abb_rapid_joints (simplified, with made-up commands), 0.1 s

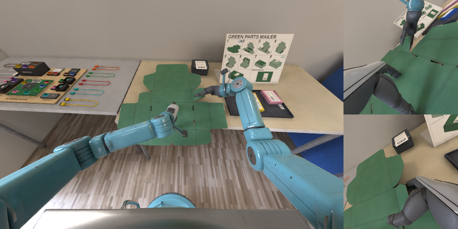R joints 47 12 -7 69 51 -73 57, 648 -142 877, 0 92 -40, 78 -25 -57, 62, tips 15 8 125, 21 85 126, 4 85 125. L joints 52 16 -73 102 -4 -75 65, 527 -11 823, 30 -4 -95, -93 21 -30, 96, tips 14 13 122, 21 -101 126, 4 -107 125. Torso joints 269. Base. Head 0 52. Camera 158 0 1316, 62 0 -79, 0 -100 0
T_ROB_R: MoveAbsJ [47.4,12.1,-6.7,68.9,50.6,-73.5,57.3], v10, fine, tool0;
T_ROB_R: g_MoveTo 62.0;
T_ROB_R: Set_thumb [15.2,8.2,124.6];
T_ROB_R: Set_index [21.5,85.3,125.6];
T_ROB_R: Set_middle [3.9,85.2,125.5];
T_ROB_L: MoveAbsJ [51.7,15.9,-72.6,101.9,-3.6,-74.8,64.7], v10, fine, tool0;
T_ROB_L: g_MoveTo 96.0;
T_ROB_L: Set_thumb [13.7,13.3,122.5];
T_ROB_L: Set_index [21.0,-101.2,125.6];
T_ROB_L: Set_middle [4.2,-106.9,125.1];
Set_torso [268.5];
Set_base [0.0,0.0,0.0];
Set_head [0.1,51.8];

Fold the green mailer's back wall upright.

T_ROB_R: MoveAbsJ [48.9,12.2,-13.4,62.3,54.6,-66.2,57.7], v300, fine, tool0;
T_ROB_R: g_MoveTo 62.1;
T_ROB_R: Set_thumb [15.4,8.5,124.6];
T_ROB_R: Set_index [21.0,84.0,125.6];
T_ROB_R: Set_middle [3.9,85.0,125.5];
T_ROB_L: MoveAbsJ [52.8,15.0,-70.8,98.8,3.4,-74.6,62.8], v150, fine, tool0;
T_ROB_L: g_MoveTo 87.3;
T_ROB_L: Set_thumb [21.8,8.3,124.5];
T_ROB_L: Set_index [21.1,-105.4,123.8];
T_ROB_L: Set_middle [5.0,-105.5,125.7];
Set_base [0.0,0.1,0.0];
